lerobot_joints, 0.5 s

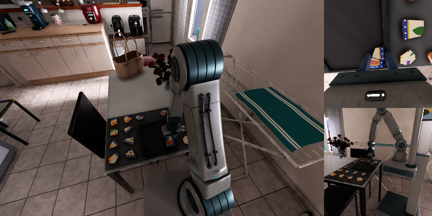R joints -19 27 -6 139 12 14 -11, 380 74 798, 1 0 -100, 21 -98 0, 43. Torso joints 480. Base. Camera 3 147 1490, 68 -3 -74, -4 -100 0
{"j1.pos": -18.7, "j2.pos": 27.1, "j3.pos": -6.3, "j4.pos": 139.1, "j5.pos": 12.0, "j6.pos": 13.8, "j7.pos": -10.9, "grip.pos": 39, "t1.pos": 479.9, "forward.pos": 0.0, "left.pos": 0.0, "turn_left.pos": 0.0}

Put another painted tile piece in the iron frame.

{"j1.pos": -10.7, "j2.pos": 21.9, "j3.pos": -5.8, "j4.pos": 139.2, "j5.pos": 7.0, "j6.pos": 19.2, "j7.pos": -21.8, "grip.pos": 50, "t1.pos": 479.8, "forward.pos": 0.2, "left.pos": 0.0, "turn_left.pos": 0.0}
